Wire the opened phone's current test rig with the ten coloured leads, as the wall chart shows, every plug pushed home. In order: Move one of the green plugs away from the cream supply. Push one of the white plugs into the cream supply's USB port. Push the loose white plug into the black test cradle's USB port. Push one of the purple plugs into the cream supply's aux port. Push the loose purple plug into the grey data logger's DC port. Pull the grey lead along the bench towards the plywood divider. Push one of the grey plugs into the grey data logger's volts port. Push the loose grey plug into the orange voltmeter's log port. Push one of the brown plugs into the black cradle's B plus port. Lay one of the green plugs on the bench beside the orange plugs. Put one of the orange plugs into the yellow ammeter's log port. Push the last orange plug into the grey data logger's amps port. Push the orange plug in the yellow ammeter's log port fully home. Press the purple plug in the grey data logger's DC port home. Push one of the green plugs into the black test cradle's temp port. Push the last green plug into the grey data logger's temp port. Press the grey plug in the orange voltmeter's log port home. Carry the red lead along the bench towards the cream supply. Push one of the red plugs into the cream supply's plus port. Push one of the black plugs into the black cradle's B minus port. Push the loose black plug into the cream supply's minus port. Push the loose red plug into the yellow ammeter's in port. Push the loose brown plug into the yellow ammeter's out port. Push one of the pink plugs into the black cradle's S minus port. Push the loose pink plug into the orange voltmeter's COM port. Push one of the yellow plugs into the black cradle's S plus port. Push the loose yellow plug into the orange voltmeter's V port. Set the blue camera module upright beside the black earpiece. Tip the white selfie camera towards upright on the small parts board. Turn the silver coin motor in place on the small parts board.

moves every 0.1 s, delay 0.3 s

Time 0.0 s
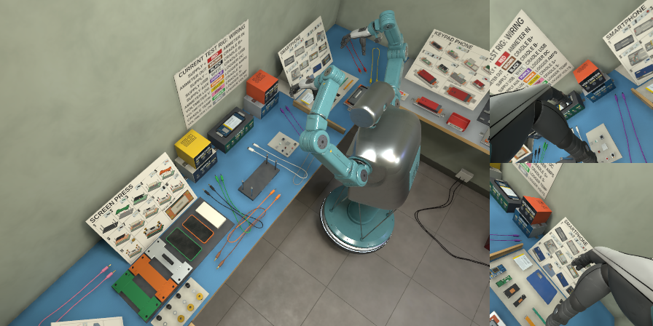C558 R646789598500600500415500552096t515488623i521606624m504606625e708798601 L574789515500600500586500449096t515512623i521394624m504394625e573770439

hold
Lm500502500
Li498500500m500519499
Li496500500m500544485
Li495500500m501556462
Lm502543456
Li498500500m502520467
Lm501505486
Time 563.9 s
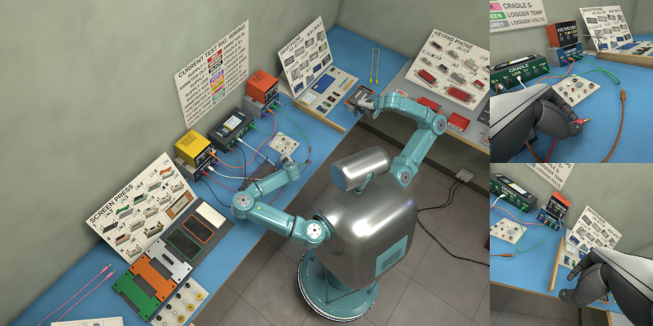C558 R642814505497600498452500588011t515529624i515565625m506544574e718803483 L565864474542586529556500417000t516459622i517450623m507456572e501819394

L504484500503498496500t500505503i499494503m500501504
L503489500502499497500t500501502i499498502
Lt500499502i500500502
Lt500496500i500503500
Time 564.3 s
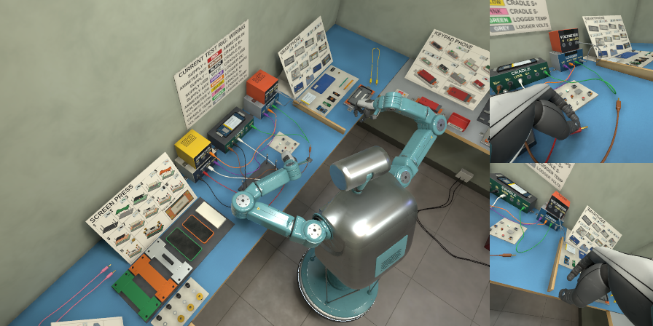C558 R642814505497600498452500588011t515529624i515565625m506544574e718803483 L567858474546582533558500419000t515459622i517450623m507456569e500817393

L500500500t501494498i501506498m500499499
Lt501486495i502513495m500500497
Lt501493498i501506498
Lt501496499i501504499
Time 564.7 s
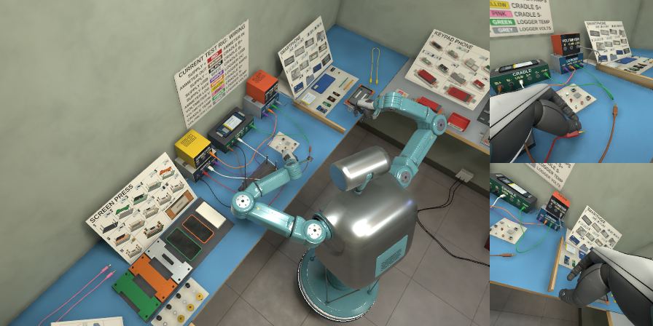C558 R642814505497600498452500588011t515529624i515565625m506544574e718803483 L567855474548581534558500419000t515459624i517449625m507457573e500817393

Lt501503500i500497500m500500501
Lt500510500i499490500m500500502
Lt500512500i498487500m500500503
hold
Lt500505500
Li500498500
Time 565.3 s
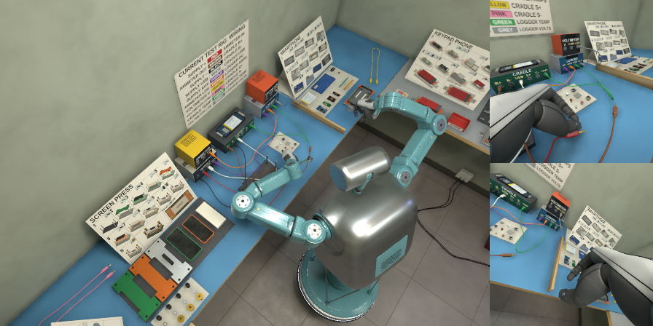C558 R642814505497600498452500588011t515529624i515565625m506544574e718803483 L567855474548581534558500419000t515464624i516443625m507457573e500817393

hold
L500501500501501501500
L499503499504502503500
L498505498506502505500
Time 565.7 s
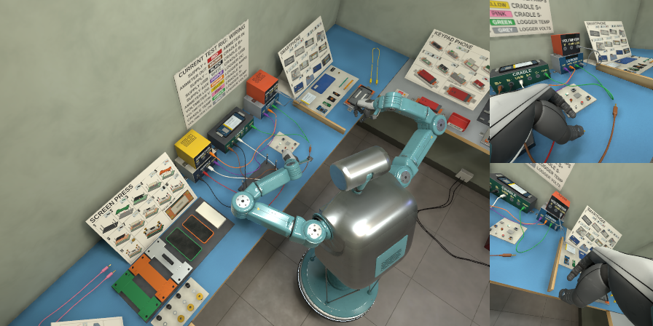C558 R642814505497600498452500588011t515529624i515565625m506544574e718803483 L567855474548581534558500419010t515471624i515435626m507457575e500817393

L498505498507503506500
L498505499507503507500
L498506498507503506500
L498508498507503505500
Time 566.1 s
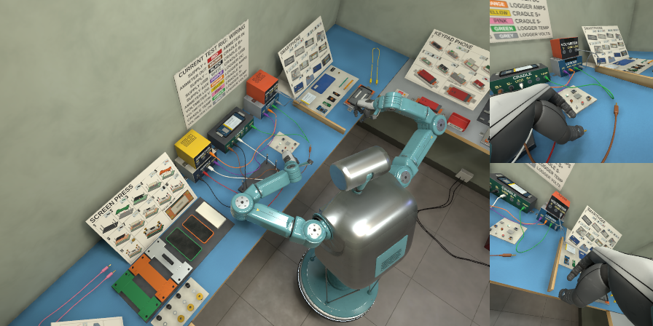C558 R642814505497600498452500588011t515529624i515565625m506544574e718803483 L566857474544581539555510417010t515471624i515435626m507457575e500819392

L498509499506503505500
L499510500
L500510500501501502500
L500510500501500501500
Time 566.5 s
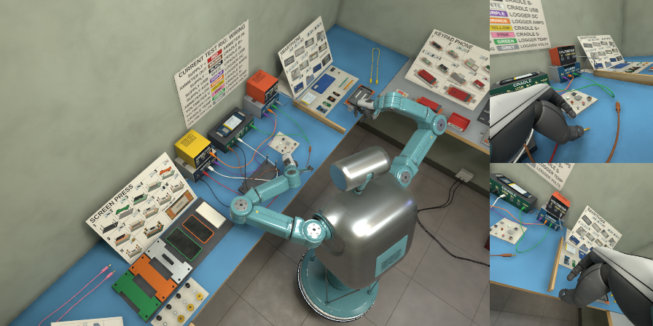C558 R642814505497600498452500588011t515529624i515565625m506544574e718803483 L565861473538581545550523416010t515471624i515435626m507457575e499824390

L500509500
L500507500
hold
hold
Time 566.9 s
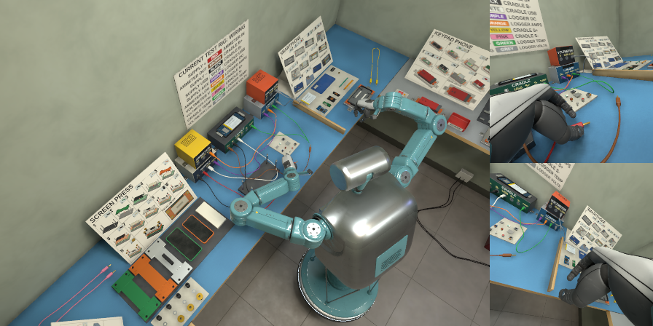C558 R642814505497600498452500588011t515529624i515565625m506544574e718803483 L565864473538581546549524417010t515471624i515435626m507457575e499827390

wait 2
L499501500t500495500i500505500
L499502499
L499503499t500495500i500505500
Lt499496500i500505500
L499502500t499496500i501505500
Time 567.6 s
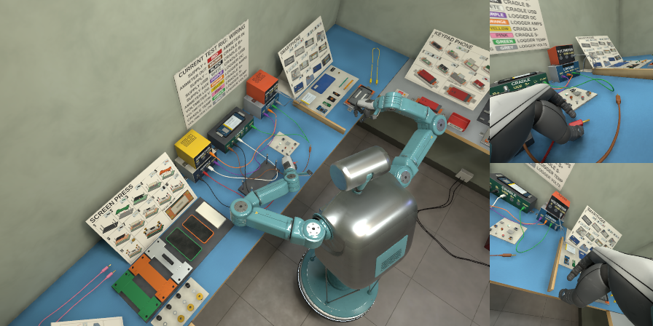C558 R642814505497600498452500588011t515529624i515565625m506544574e718803483 L565865473538580546549524417007t516469624i515437626m507457575e499828389

Lt499496500i501506500
Lt499497499i501505498m500500499
Lt500490496i502512495m500500497
Lt500484493i503518492
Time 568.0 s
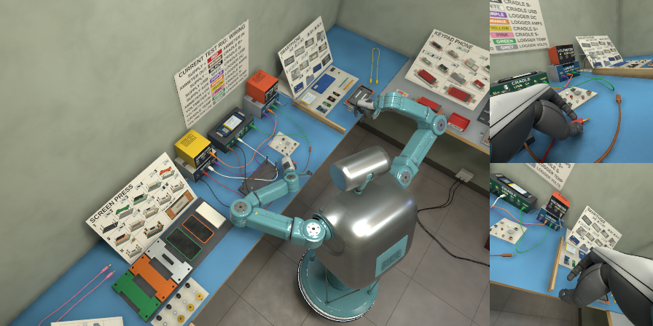C558 R642814505497600498452500588011t515529624i515565625m506544574e718803483 L565865473538580546549524417000t517464625i516441626m507457575e499828389

Lt500482493m500500497
Li503517493m500500497
Lm500500497
L500500500499500499500m500500497
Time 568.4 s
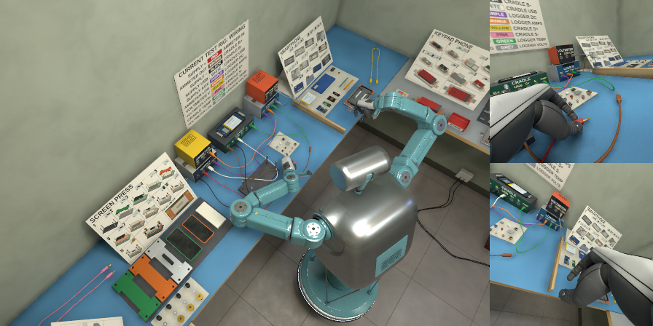C558 R642814505497600498452500588011t515529624i515565625m506544574e718803483 L565866473538580546549524417000t517464624i516443625m507457572e499828389

L500495501497500497500m500500497
L501490503494500495500
L502484504492499494500t501488496i502512496m500500497
L503481504491499493500t501493498i501507498m500500497e502476505
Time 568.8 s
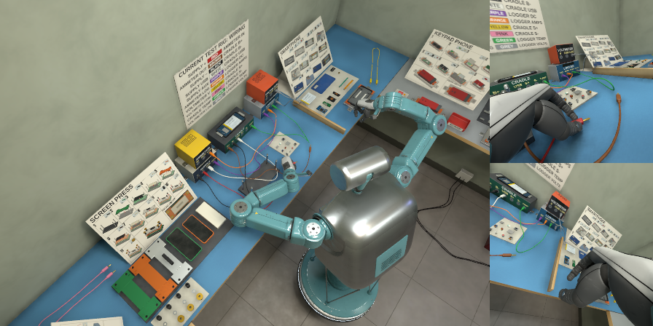C558 R642814505497600498452500588011t515529624i515565625m506544574e718803483 L565865473539581544550522416000t516463624i516443625m507457568e499827389

L502477505491498492500t501497499i501503499m500500497
L500472505493497491500t501495499i501506498m500499498
L495465506498494492500t500500502i500500502m499500509
L490459506502491494500
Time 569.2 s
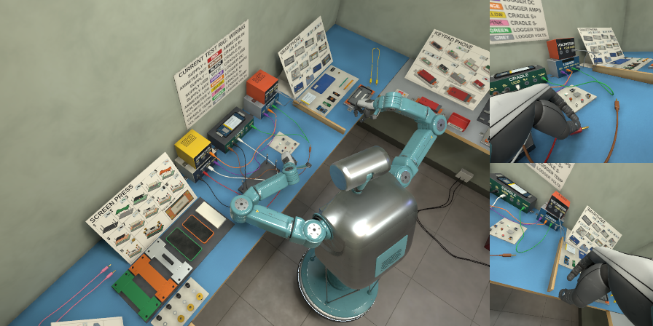C558 R642814505497600498452500588011t515529624i515565625m506544574e718803483 L566856475548581534554504416000t515459623i517448624m507456564e499818391

L488456505504490494500t500498501i500502501
L486456504505489494500t500496499i500506498e500480491
L485464501504491496500t501488496i502513495m500500499e500485491
L491482499502495498500t501491497i502510497m500500497e500492494
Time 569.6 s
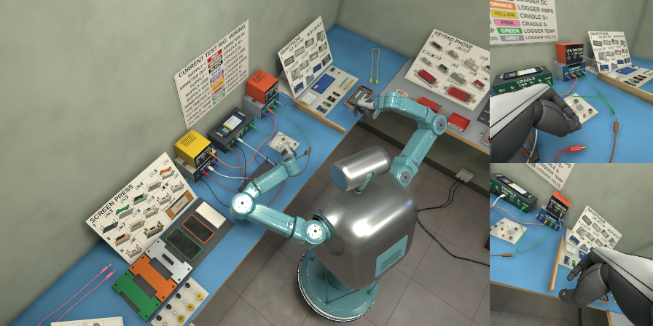C558 R642814505497600498452500588011t515529624i515565625m506544574e718803483 L563841477551576541562500422000t515460625i517447626m506457573e499811389

Lt501495499i501505499e500498498
Lm500500497
Lt501496498m501500497
Lt500497499i499500500m500500499
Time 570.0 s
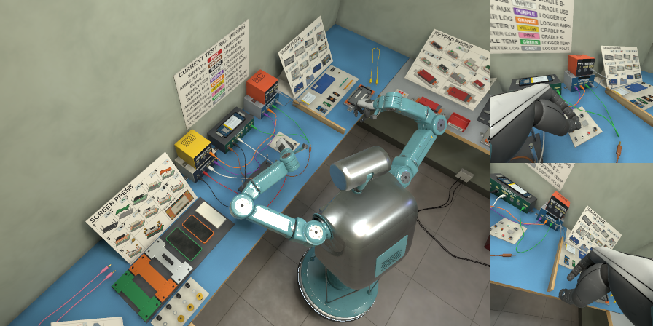C558 R642814505497600498452500588011t515529624i515565625m506544574e718803483 L559831477550572548569500428000t515459625i518449626m506456571e499807387

Li500499500m500500501
Lt500495499i500501500m500500503
Lt501494498i501503499m500500501
Lt500495498i500502499
Lt501495498i501504499
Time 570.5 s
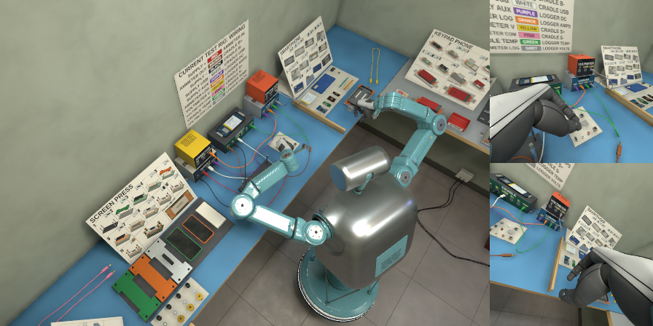C558 R642814505497600498452500588011t515529624i515565625m506544574e718803483 L559831478550572548569500428000t515461625i517449625m506457570e499807387

L502505499499502502500t500498499i500501499
L506512498499506504500t500505500i499494501m500500502
L511520498498510507500t500512500i498485501m500500503
L514527497497512510500t500512500i498485501m500500504
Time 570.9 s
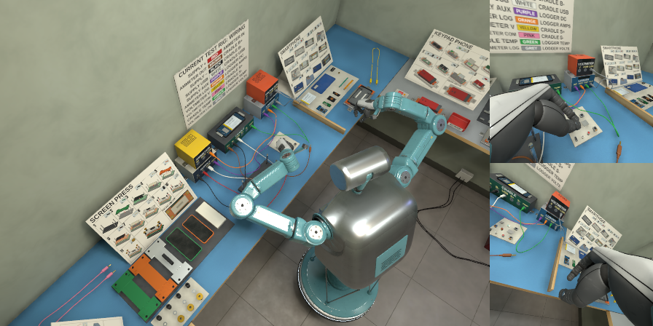C558 R642814505497600498452500588011t515529624i515565625m506544574e718803483 L559832477550573547568501427000t515459624i517448626m506456571e499807387

L513528497497512510500i499488499m500500502
L511526497498510508500t501504500i500496499
L507526497498507505500t501501500
L502527497499504503500
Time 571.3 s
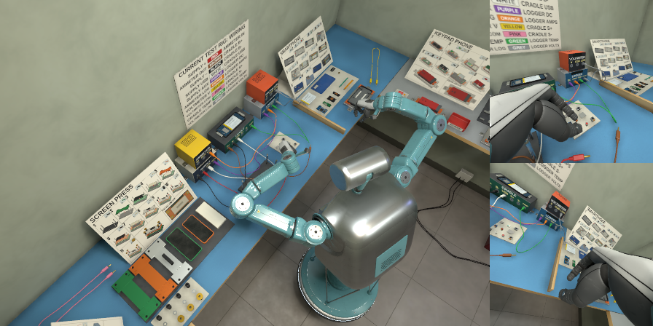C558 R642814505497600498452500588011t515529624i515565625m506544574e718803483 L564841476547579538557505418008t514470624i515437627m506457574e500810390

L498527497499502502500e497512498
L496526497t500499500e496513496
L497522498500500500500e498512497
L498518499
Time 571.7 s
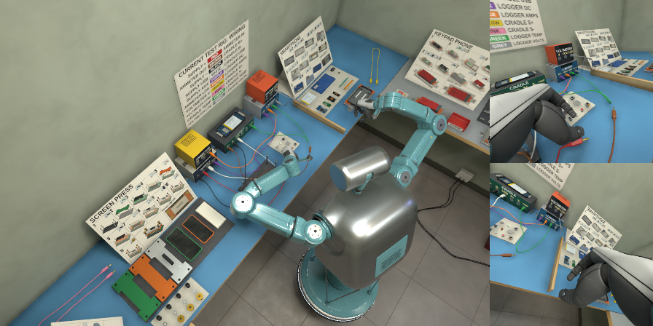C558 R642814505497600498452500588011t515529624i515565625m506544574e718803483 L566854474545584532549507413012t515472624i516434626m506456574e499815391

L499513499
L499513500
L500511500
L500510500
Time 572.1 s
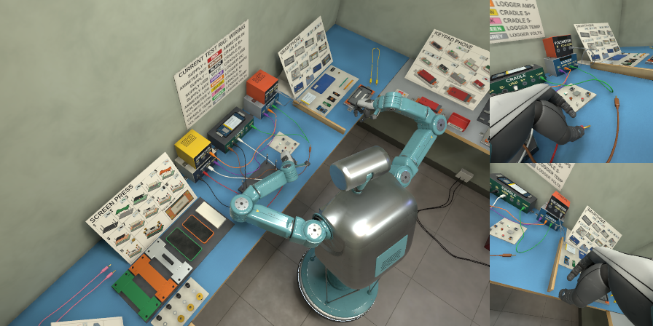C558 R642814505497600498452500588011t515529624i515565625m506544574e718803483 L565862474545584532549507413011t515472624i516434626m506456574e499820390

L500506500
L500503500
hold
hold
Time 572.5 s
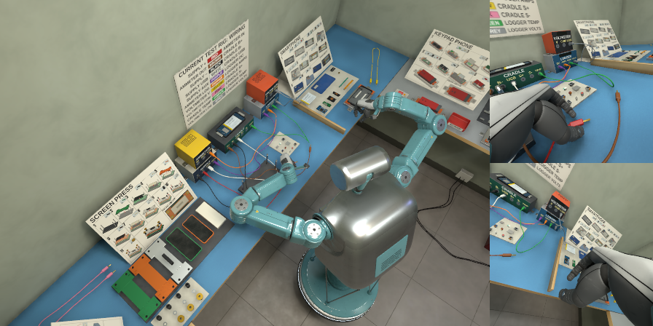C558 R642814505497600498452500588011t515529624i515565625m506544574e718803483 L565866474545584532549507413011t515471624i516434626m506456574e499822390

L500502501i500502500
Lt499496500i500506500
L500502501
Li500506500
Lt499495500i501506500
Lt499495500i501506500
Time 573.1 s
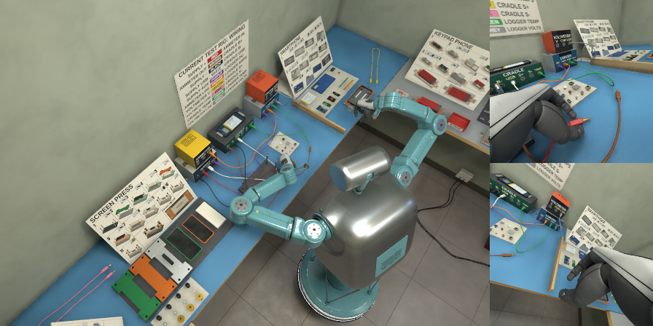C558 R642814505497600498452500588011t515529624i515565625m506544574e718803483 L565866474545584532549507413006t516469624i516439626m506457574e499822390

Lt499495500i501506500
Lt499496499i501505498
Lt500490496i502512495m500500498
Lt500483493i503517492m500500497
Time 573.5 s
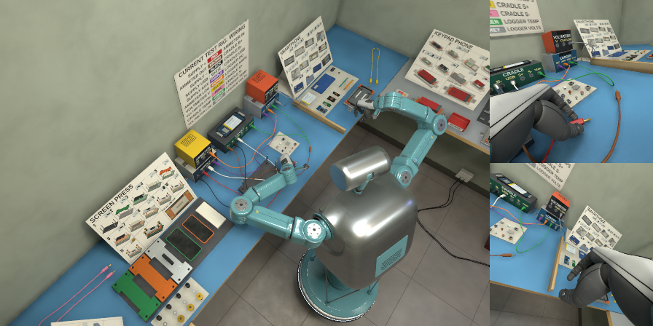C558 R642814505497600498452500588011t515529624i515565625m506544574e718803483 L565866474545584532549507413002t516467625i516443627m506457574e499822390

Lt501481493i503519492m500500497
Lm500500497
Lm500500497
Lm500500497
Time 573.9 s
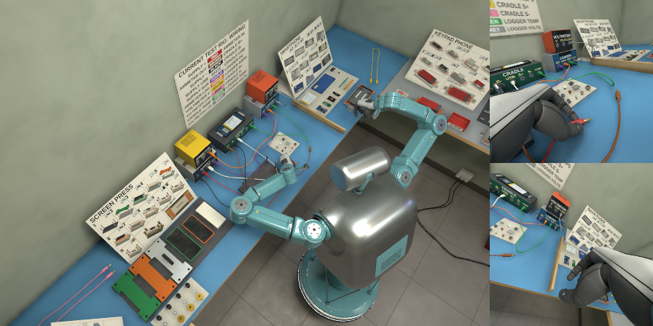C558 R642814505497600498452500588011t515529624i515565625m506544574e718803483 L565866474545584532549507413000t517466624i518445626m506456571e499823390

L500499500m500500497
L501496500
L501492500t501485495i501515494m500500497
L502489500t501490497i500510496m500500497
L502489500t500492498i499508497m500500497
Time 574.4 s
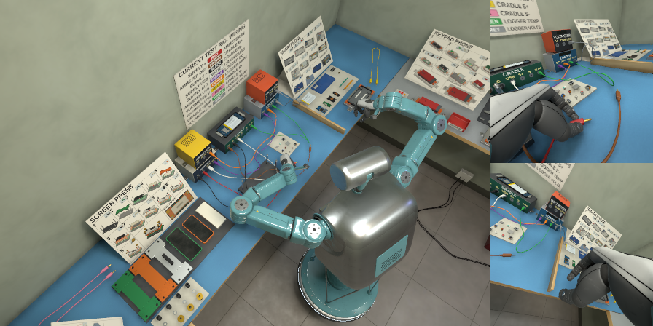C558 R642814505497600498452500588011t515529624i515565625m506544574e718803483 L565866474545584532549507413000t516466624i518445626m506456568e499822390

L503489500i500508497m500499498
L502489499t501492498m500499498
L502489499
L502490500
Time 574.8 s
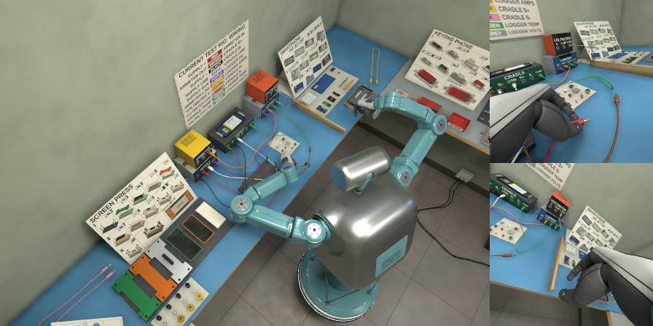C558 R642814505497600498452500588011t515529624i515565625m506544574e718803483 L565862474545584532549507413001t516466624i516445626m506456564e499820391

L502491500
L501493500
hold
hold
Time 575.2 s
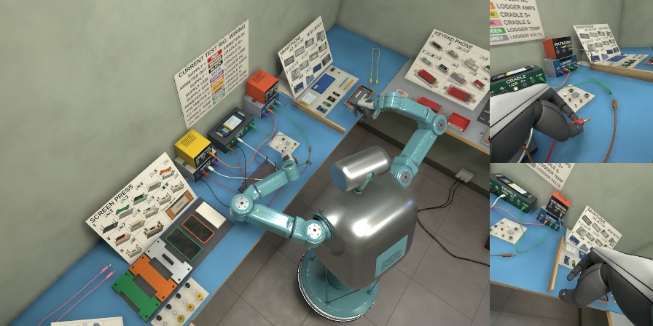C558 R642814505497600498452500588011t515529624i515565625m506544574e718803483 L566857474545584532549507413001t517466624i516445626m506455563e499817391

hold
L499494499500500498500
L498488498500499497500e499491495
L498483498499498496500
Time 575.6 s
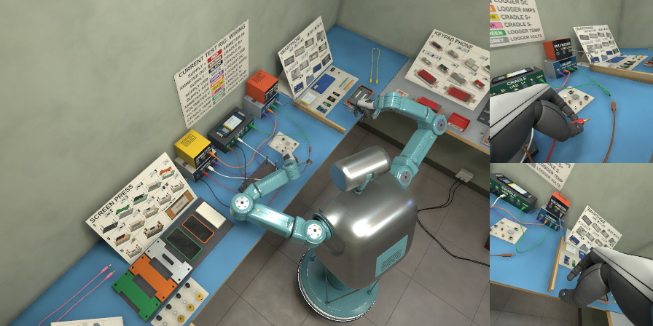C558 R642814505497600498452500588011t515529624i515565625m506544574e718803483 L566856474545584532549507413001t517466624i516445626m506455563e499817391

L497481498499498495500
R500500500 L496479497499498495500
L496480497500498495500
L496479498501497496500
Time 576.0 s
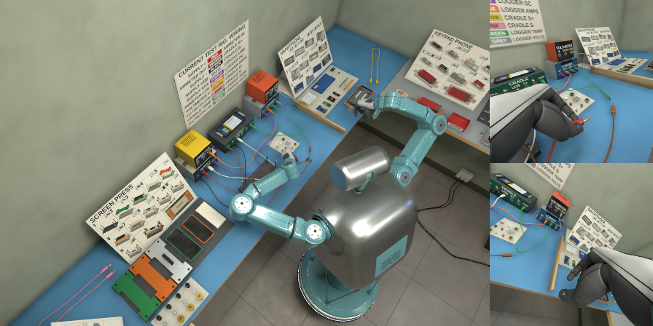C558 R642814505497600498452500588011t515529624i515565625m506544574e718803483 L566850473548582532551504414001t517466624i516445626m506455563e499813388

L494478498501496496500
L493477498501495496500
L493476499502495496500
L493476499503495497500
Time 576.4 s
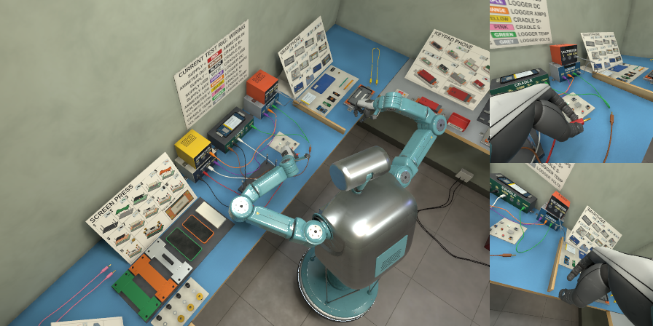C558 R642814505497600498452500588011t515529624i515565625m506544574e718803483 L564841472552578534554501416001t517466624i516445626m506455563e498810385

L493477498502495497500e500490492
L494481498502495497500e500490492
L495485499502496498500
L497491500501498499500
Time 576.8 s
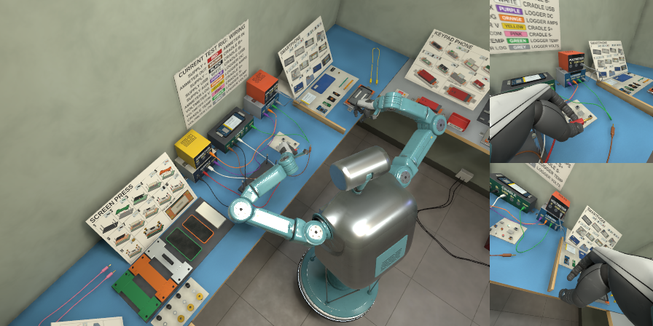C558 R642814505497600498452500588011t515529624i515565625m506544574e718803483 L561831472553574541560500420001t517466624i516445626m506455563e498806382

hold
hold
hold
L496496498500498500500
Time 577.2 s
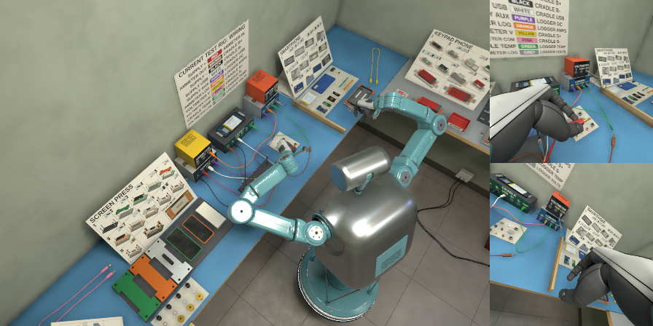C558 R642814505497600498452500588011t515529624i515565625m506544574e718803483 L559826471553572544564500423001t517466624i516445626m506455563e498804380

L490492496501496499500
L483486494502493499500
L477481492502490498500
L472476490502488498500
L468473489502486498500
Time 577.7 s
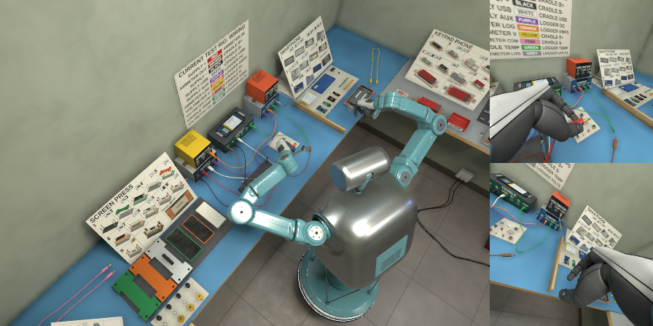C558 R642814505497600498452500588011t515529624i515565625m506544574e718803483 L557823470552571547567500426001t517466624i516445626m506455563e498804377

L466473488502485498500
L466473486503485498500
L465475483502485499500e501493477
L465477481502485499500
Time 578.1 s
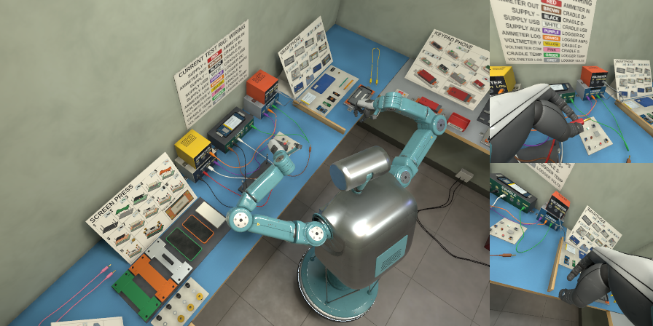C558 R642814505497600498452500588011t515529624i515565625m506544574e718803483 L544813467544568558579500439001t517466624i516445626m506455563e497802369

L465479477501486499500
L464482474501486499500
L464486470501486500500
L465488468500486500500t500491497
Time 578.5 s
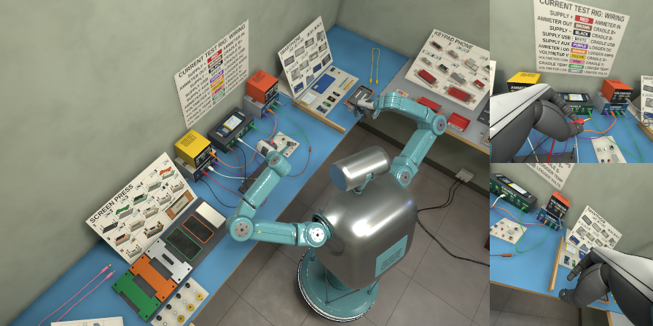C558 R642814505497600498452500588011t515529624i515565625m506544574e718803483 L529802460532565569591500458001t517466624i516445626m506455563e497800359

L465491468499487500500
L465493468498487501500t500489497i502510497
L464498469496488501500t500492497i502508497
L464502470494489500500t500491498i501510497
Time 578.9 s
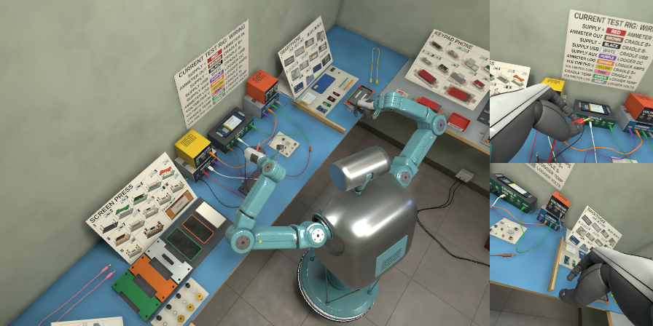C558 R642814505497600498452500588011t515529624i515565625m506544574e718803483 L511796445517564575598500479001t516466624i516445626m506455563e498803349

L464506473492490500500t500492498i501509497e503505486
L465509475490491501500e503503489
L466513478489491501500t501490497i502511496
L466518483490491500500t500492498i501509497
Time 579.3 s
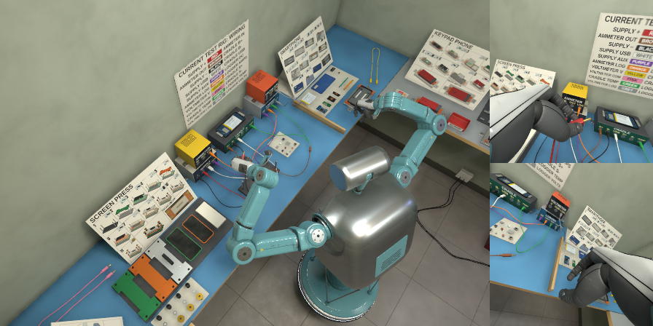C558 R642814505497600498452500588011t515529624i515565625m506544574e718803483 L497796434506569572600499493001t516466624i516445626m506455563e499807342

L469523491492490500500
L473527498493489500500
L478530506495488500500
L483530512498488500500
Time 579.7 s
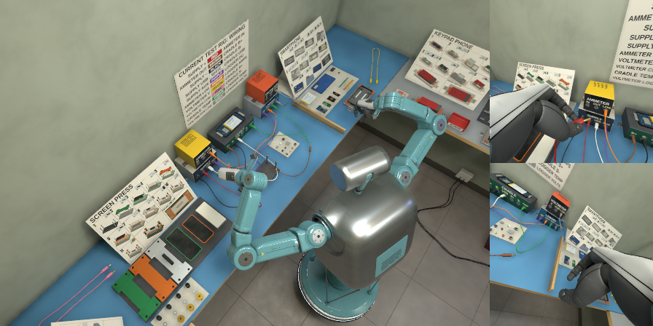C558 R642814505497600498452500588011t515529624i515565625m506544574e718803483 L482803425497578562600499506001t516466624i516445626m506455563e499809339

L486530516500487500500
L487529518500486500500
L488525520499482500500
L489521521499478500500e494490539
